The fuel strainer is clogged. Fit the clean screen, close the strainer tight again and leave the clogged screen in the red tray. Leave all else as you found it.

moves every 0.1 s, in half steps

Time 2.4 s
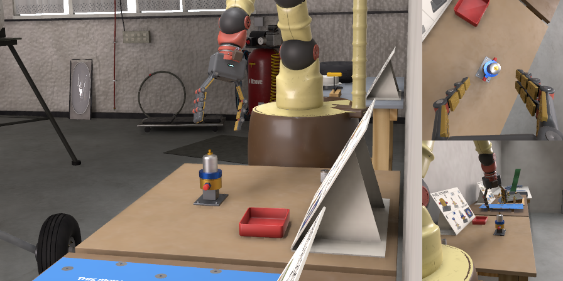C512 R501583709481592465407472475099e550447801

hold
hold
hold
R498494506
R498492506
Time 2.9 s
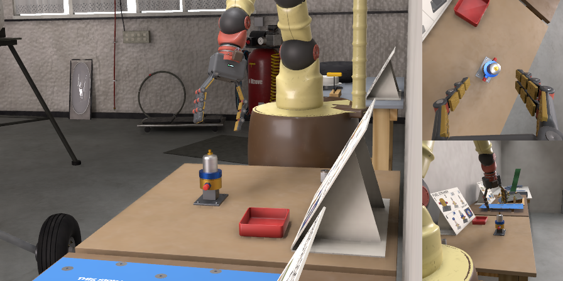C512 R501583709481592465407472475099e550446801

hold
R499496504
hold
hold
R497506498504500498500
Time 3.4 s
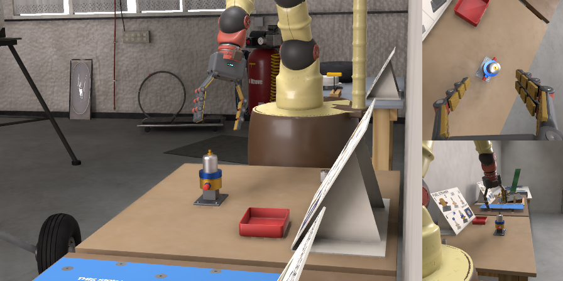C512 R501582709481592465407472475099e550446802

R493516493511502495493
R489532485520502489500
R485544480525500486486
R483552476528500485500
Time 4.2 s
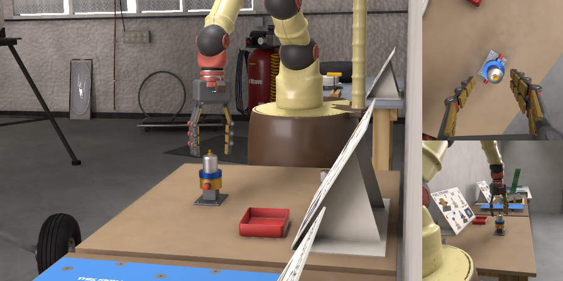C512 R496601701498600495404497471078e537465777

R493558493509500494500
R497548500504500498500
R500534503
R500516503
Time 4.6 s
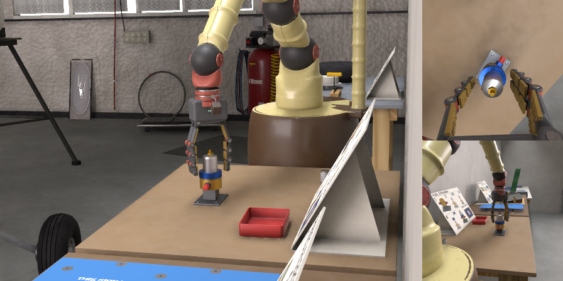C512 R495610699501600501404501471078e533473770

R500506503
hold
hold
R499498502499500502488
R499498502500500500468
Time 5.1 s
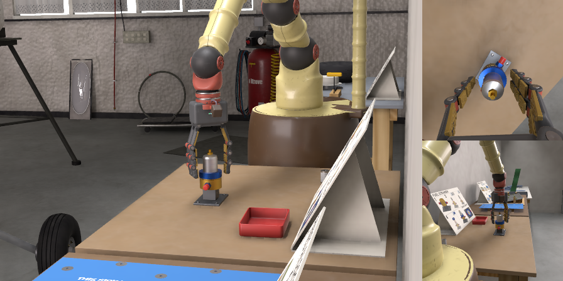C512 R495612699500600500404500471078e533473770

hold
hold
hold
hold
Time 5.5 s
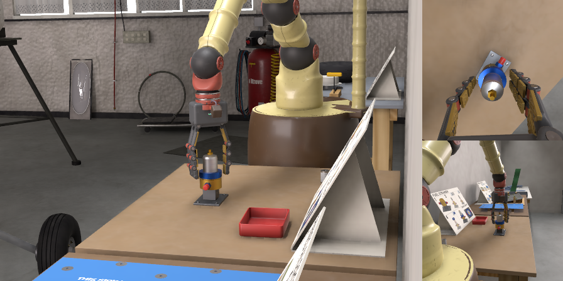C512 R495612699501600501404501471070e533474770

hold
hold
hold
hold
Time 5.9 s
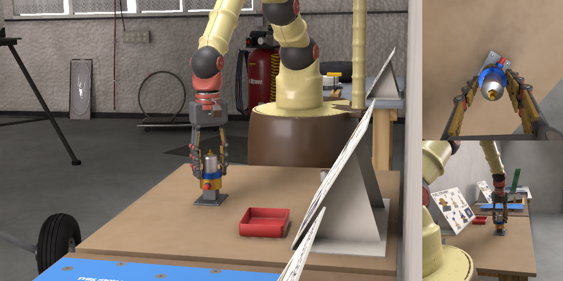C512 R495612699501600501404501471057e533474770

hold
R500496503499494502500
R500496503499456502500
R500496503499414502500
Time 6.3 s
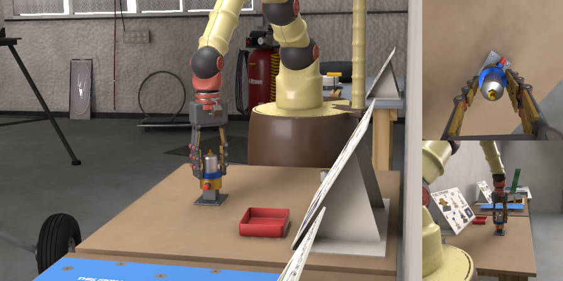C512 R495612699501600501407501462057e533473770

R500496503499386502500
R499496504499382502500
R499496504499384502500
R499496504499384502500
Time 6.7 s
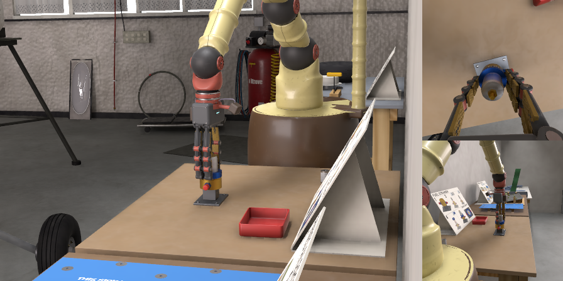C512 R495612699501600501462501408057e533473770

R499496504499384502500
R500496503499384502500
R499496504499386502500
R499496504500384500500
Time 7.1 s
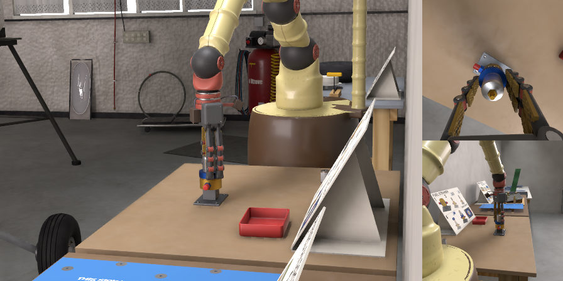C512 R495612699500600501539501408057e533473770

R499496504500384500500
R499496504498384499500
R499496504500386500500
R499496504500384500500
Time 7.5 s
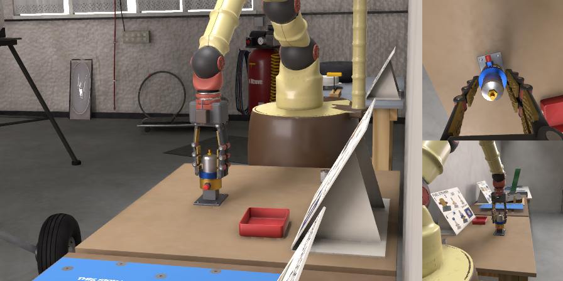C512 R495612699500600501593500464057e533473770

R499496504500384500500
R499496504500384500500
R499496504500386500500
R499496504500384500500
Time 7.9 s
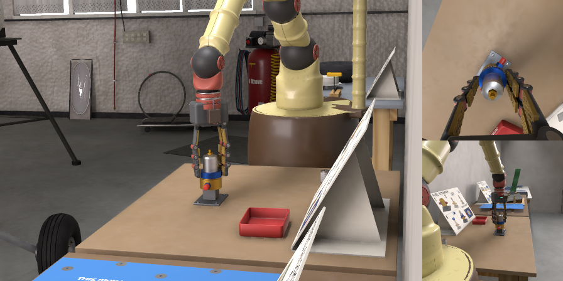C512 R495612699500600500594500533057e533473770

R499496504500384500500
R499496504500384500500
R499496504500386500500
R498496503500384500500
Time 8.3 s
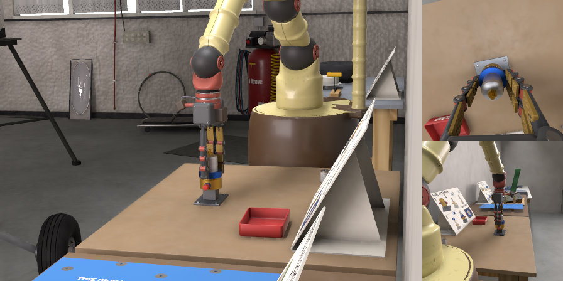C512 R495612699500600500533500594057e533473770

R498496503500384500500
R498496503500384500500
R498496503499384502500
R499496504499392502511
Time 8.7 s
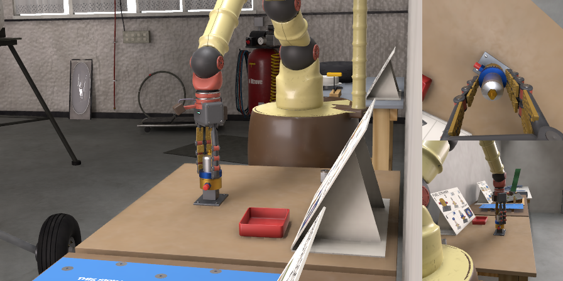C512 R495612699501600500455500589057e533474770

R499496504500430500500
R500496503500470500500
hold
hold
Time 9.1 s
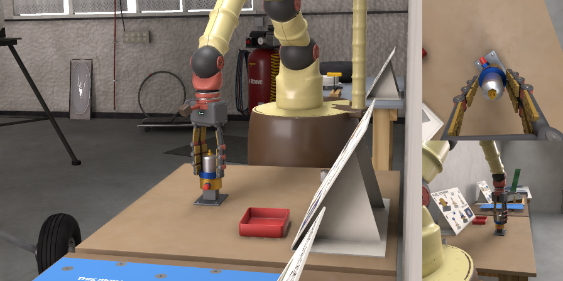C512 R495612699501600500429500571060e533474770

hold
R499496502500508500500
R499496502500546500500
R499496502500588500500
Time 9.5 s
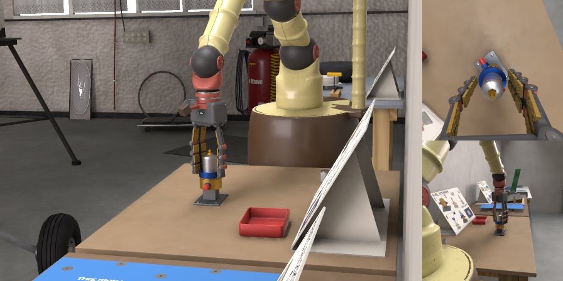C512 R495612699501600500438500578068e533474770

R499498504500614500500
R499498504500618500500
R500496503500620500500
R499494502500620500500
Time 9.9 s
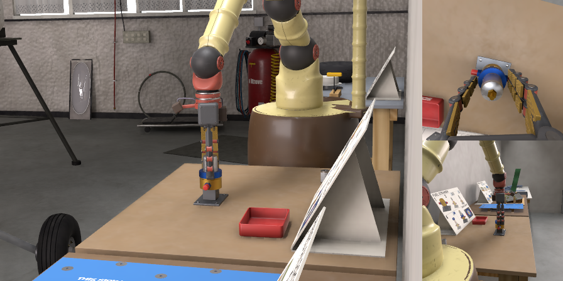C512 R495612699501600501513499599068e533474770

R499496502500618500500
R500496503500618500500
R500496503500618500500
R500496503500620500500
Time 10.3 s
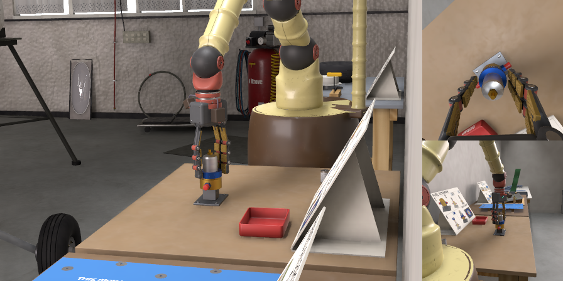C512 R495612699500600501581499558068e533474770

R499498504500620500500
R499498504500618500500
R499496504500618500500
R500496503498618499500
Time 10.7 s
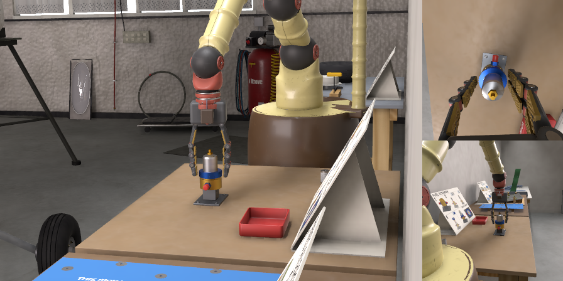C512 R495612699500600501598500480068e533474770

R500496503498618499500
R500496503500618500500
R499496502500620500500
R499496502500620500500
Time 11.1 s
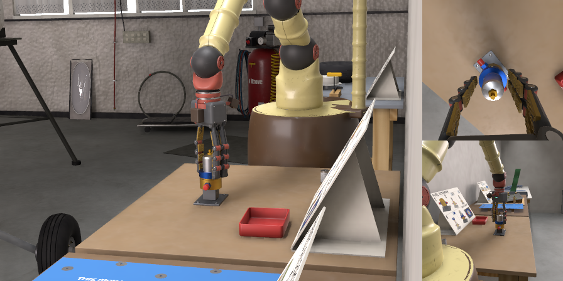C512 R495612699500600500560500420068e533474770

R499496504500618500500
R499496504500618500500
R500496503498618499500
R500496503498618499500
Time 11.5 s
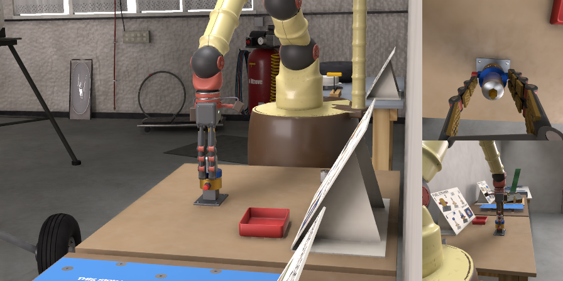C512 R495612699500600500472501404068e533474771

R500496503500618500500
R500496503500612500500
R500496503500574500500
hold
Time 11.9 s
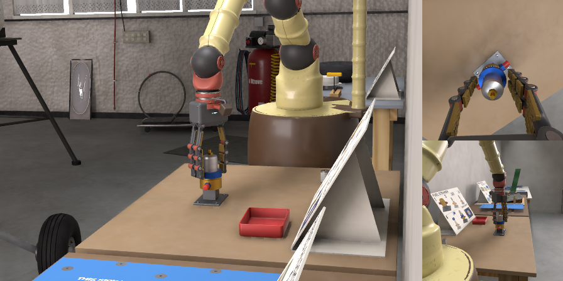C512 R495612699500600501416501446068e533474771

hold
R500498503500500500478
hold
Re494500488
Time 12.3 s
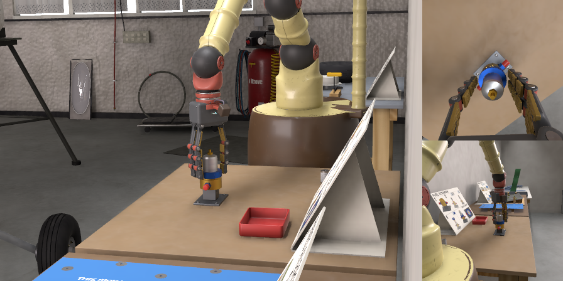C512 R495612699500600501415501448067e533474770

Re493500490
Re493500490
Re493500490
Re493500490
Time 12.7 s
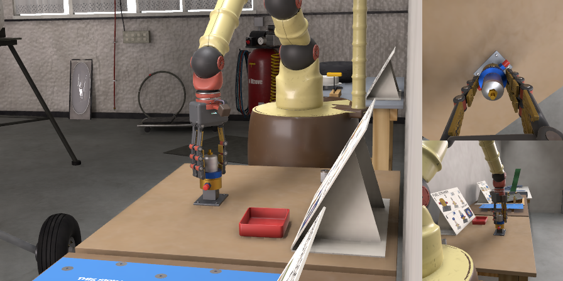C512 R495612699500600501415501448057e533474770

Re493500490
Re493500490
hold
hold
R499496502497454500500
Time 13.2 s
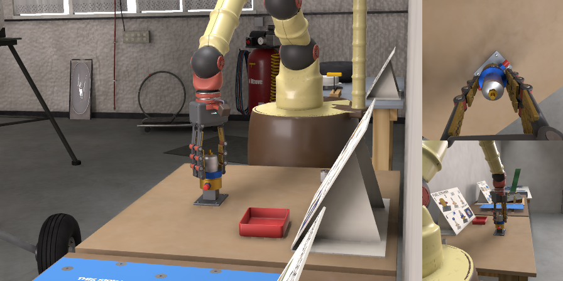C512 R495612699500600501415501448057e533474770

R499496502499408502500
R499496502500382500500
R499496502500382500500
R499496502500382500500
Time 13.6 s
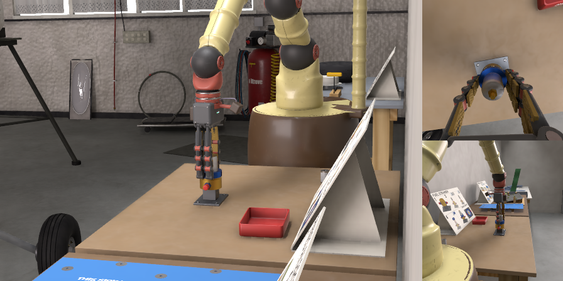C512 R495612699500600501469501405057e533475771

R499496502500380500500
R500496503500380500500
R500496503500380500500
R500496503500382500500
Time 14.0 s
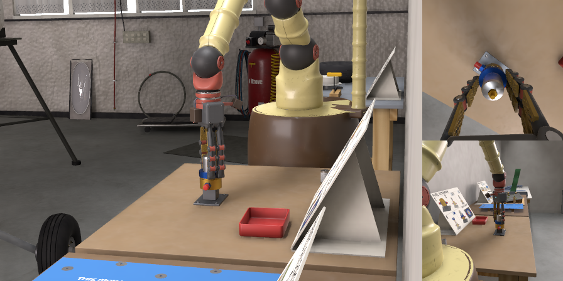C512 R495612699500600501549500413057e533475771

R500496503500382500500
R500496503500382500500
R500496503500380500500
R499496504500380500500
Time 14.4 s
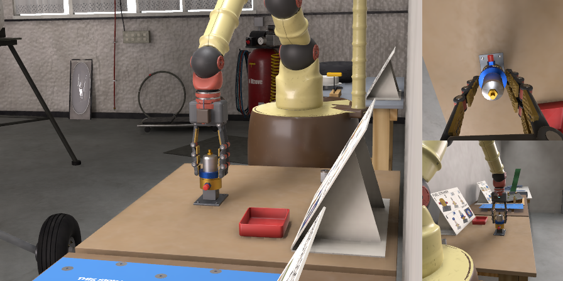C512 R495612699500600500597500476057e533475771

R499496504500380500500
R499496504500382500500
R499496504500382500500
R499496504500382500500
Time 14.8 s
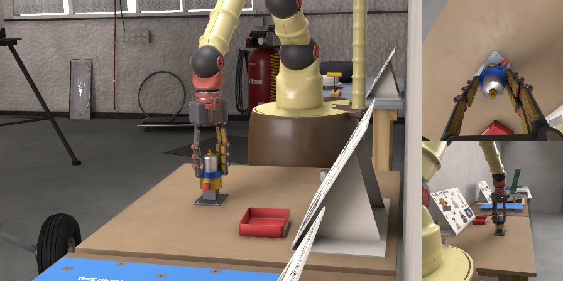C512 R495612699500600500584499555057e533475771

R499496504500380500500
R499496504499380502500
R499496504499380502500
R499496504500382500500
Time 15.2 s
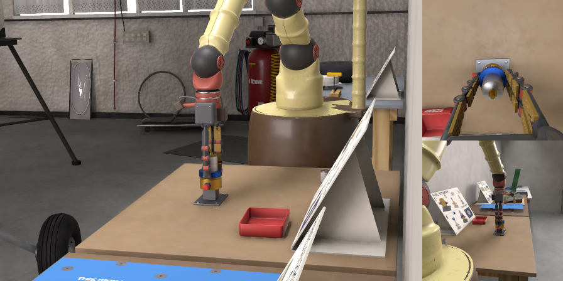C512 R495612699501600500526500596057e534475771

R499496504500382500500
R499496504499380502500
R499496504499388502511
R499496504499426502500
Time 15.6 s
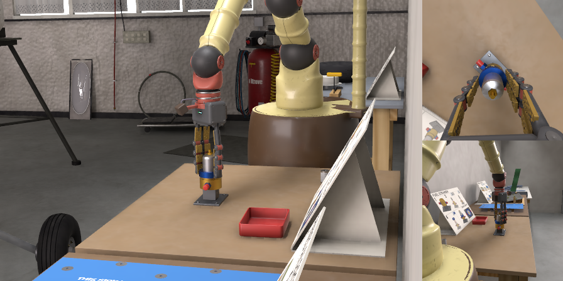C512 R495612699500600500440500580057e534475771

R498496503500470500500
hold
hold
hold
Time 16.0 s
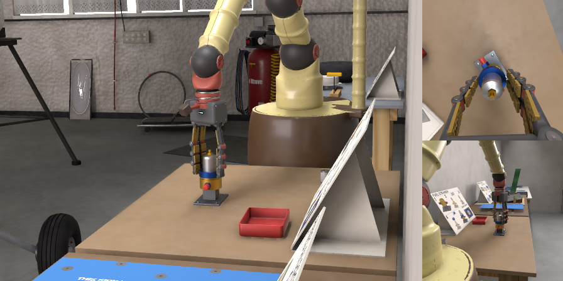C512 R495612699501600501430500571066e533475771

hold
hold
R500496503500508500500
R500496503500546500500
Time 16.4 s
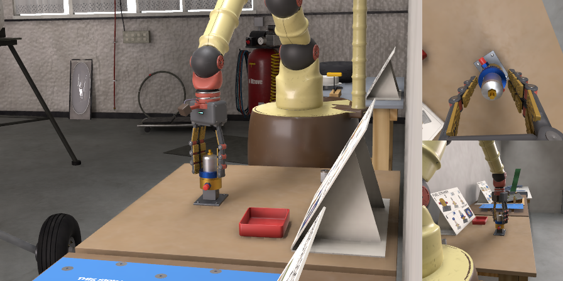C512 R495612699500600501433500574068e533475771

R500496503500588500500
R500496503500612500500
R500496503500618500500
R500498503498620499500
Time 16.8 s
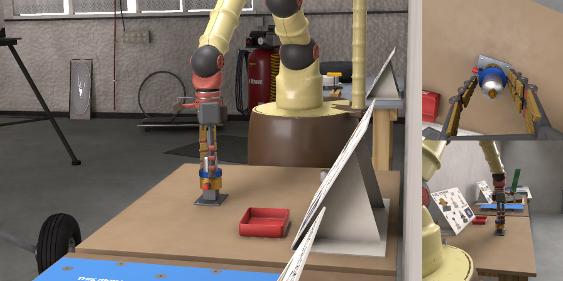C512 R495612699500600501503499600068e534475771

R500498503498620499500
R499496504500618500500
R498496503500618500500
R500496503500618500500
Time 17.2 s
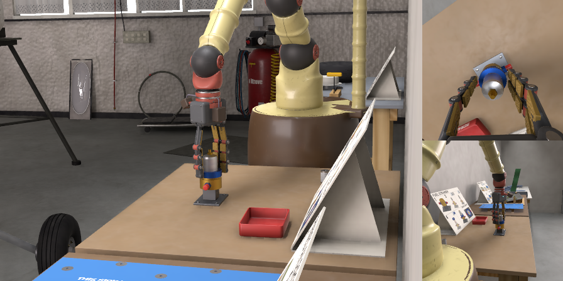C512 R495612699500600500575500566068e534475771

R500498503500618500500
R500496503500618500500
R499496504500620500500
R499496504500620500500
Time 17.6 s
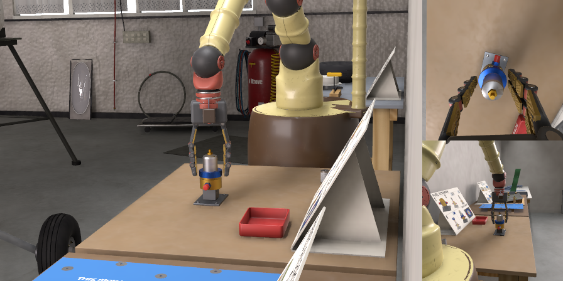C512 R495612699500600500600500500068e534475771

R500496503498618499500
R499496502498618499500
R499496502498618499500
R499496504501618498500
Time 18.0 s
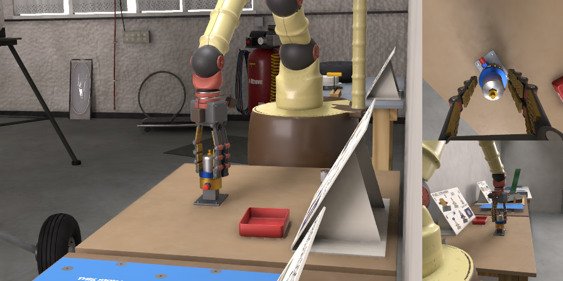C512 R495612699500600500560500420068e534475772

R500496503501618498500
R500496503500620500500
R500496503500620500500
R500496503500618500500
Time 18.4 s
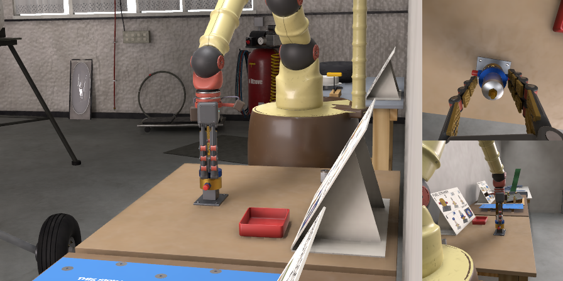C512 R495612699500600501492501400068e534475771

R500496503498618499500
R500498503498618499500
R499496504500612500500
R498496503500574500500
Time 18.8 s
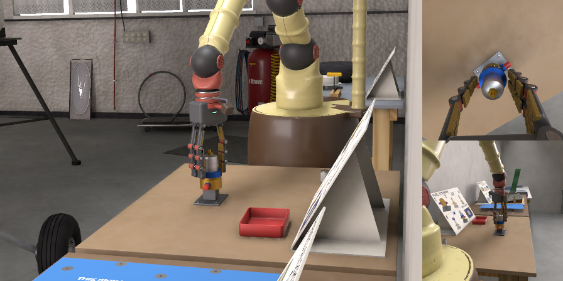C512 R495612699501600500423501437068e534475772

hold
hold
R500496503500500500478
hold
hold
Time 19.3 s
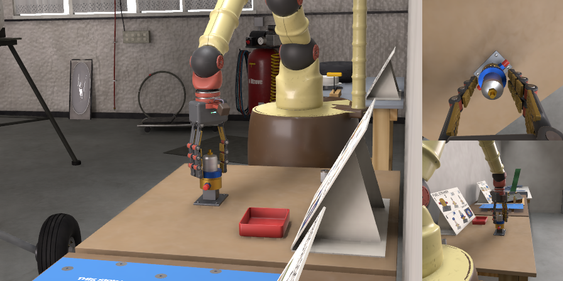C512 R495612699501600500415501448068e534475772

hold
hold
hold
Re494498488
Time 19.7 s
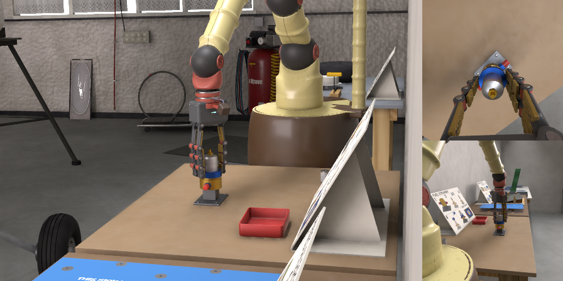C512 R495612699501600501415501448057e534475772

Re494498488
hold
Re495500489
Re495500489
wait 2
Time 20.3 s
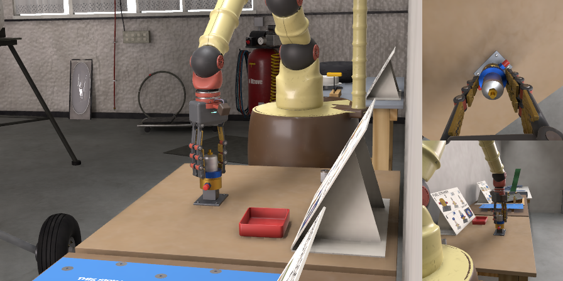C512 R495612699501600501415501448057e534475771

R499498502499454502500
R499498502499408502500
R499498502499382502500
R500498503499380502500
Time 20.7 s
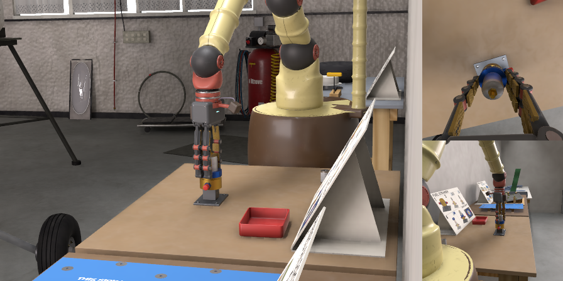C512 R495612699501600501459501409057e534475771

R500498503499380502500
R500498503499380502500
R500498503499382502500
R500498503500382500500
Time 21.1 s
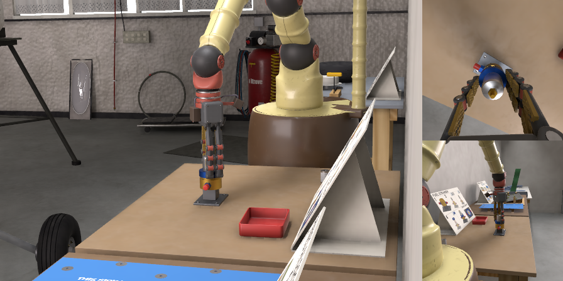C512 R495611699500600501539501408057e534475771

R500498503500380500500
R499498504500380500500
R499498504500380500500
R499498504500382500500
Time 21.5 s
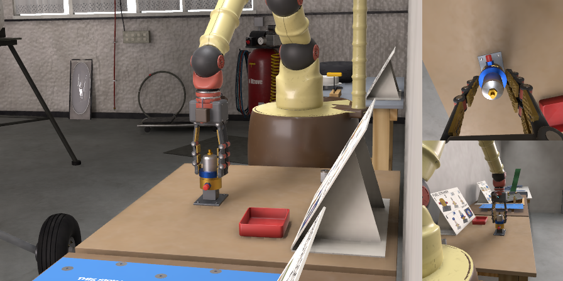C512 R495611699500600500594500467057e534475772

R499498504500382500500
R499498504500382500500
R499498504500380500500
R499498504500380500500
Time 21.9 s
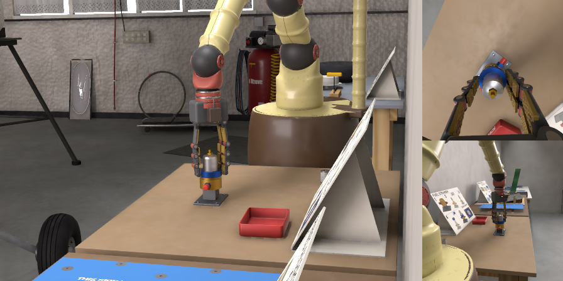C512 R495611699500600500589500546057e534475772

R499498504500380500500
R499498504500382500500
R499498504500382500500
R499498504500382500500
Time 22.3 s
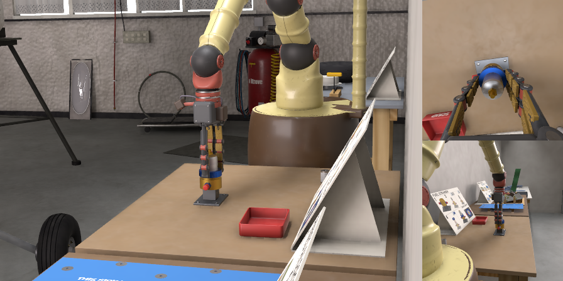C512 R495611699501600500527500596057e534475772

R499498504500380500500
R499498504499380502500
R499498504499380502500
R499498504499388502511
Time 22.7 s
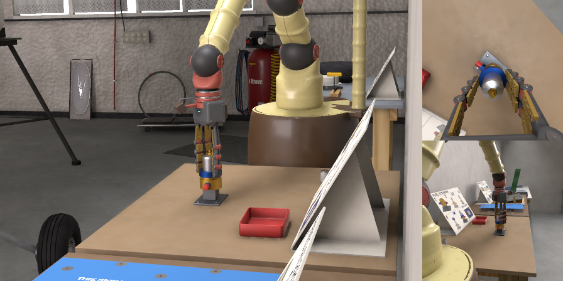C512 R495611699501600500447500585057e534475772

R498498503500426500500
hold
Re493496485
hold
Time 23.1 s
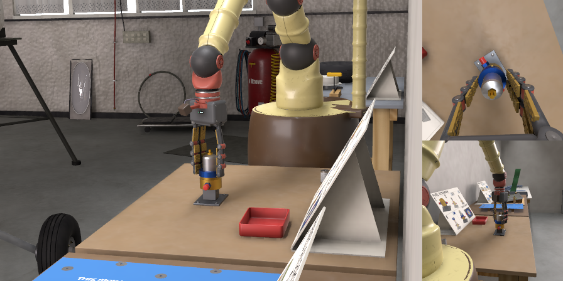C512 R495612699501600501429500571064e534476772

R500496503
R500494503499508502500
R500494503499542502500
R500496503500582500500
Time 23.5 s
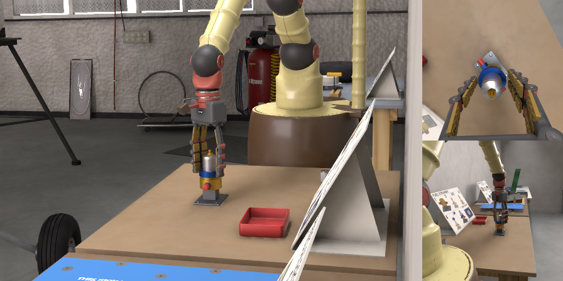C512 R495611699500600500443500582068e534475772

R500496503500606500500
R499498502500610500500
R499496502500610500500
R500496503498610499500
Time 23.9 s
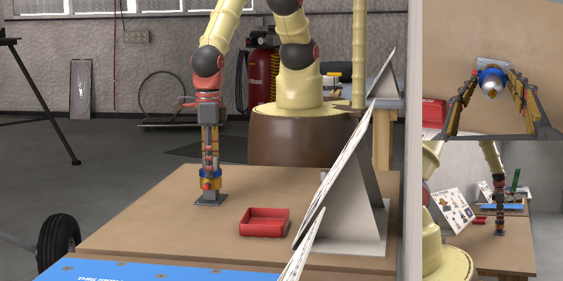C512 R495612699500600501516499599068e534476772

R500496503498610499500
R500496503500610500500
R499496502500610500500
R499496502500610500500
